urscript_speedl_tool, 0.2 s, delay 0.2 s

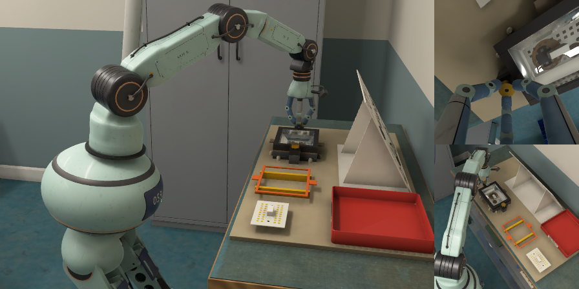R 291 537 1756, 1 100 1, -95 1 -30, 21, tips 0 -18 146, 16 10 146, -16 9 146. Base. Camera 617, 0 33 94, 100 -1 0

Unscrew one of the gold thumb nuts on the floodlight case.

speedl(in_tool([-0.001, -0.002, 0.000, 0.00, 0.00, 0.00]), a=5)
rq_move(199)
set_thumb([0.000, -0.029, 0.003])
set_index([0.023, 0.011, 0.002])
set_middle([-0.023, 0.012, 0.002])
set_base([0.000, 0.000, 0.00])
